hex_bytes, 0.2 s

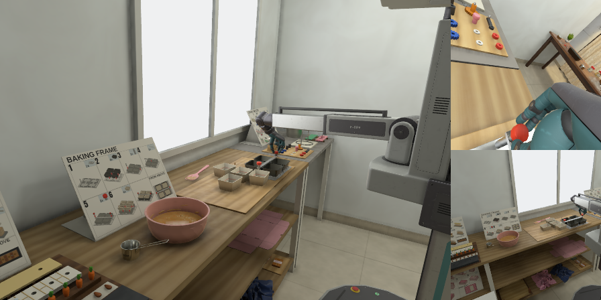R 337 473 1850, 0 100 0, 98 0 21, 19, tips 15 29 122, 25 63 123, 7 63 122, -8 28 65, -17 31 57. Base. Camera 570, 1 25 97, 100 -4 0

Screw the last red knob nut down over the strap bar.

8078047FE80B7FB369CCA8008008007F880E8017FB8107FD7F67FD80D800800800800800800
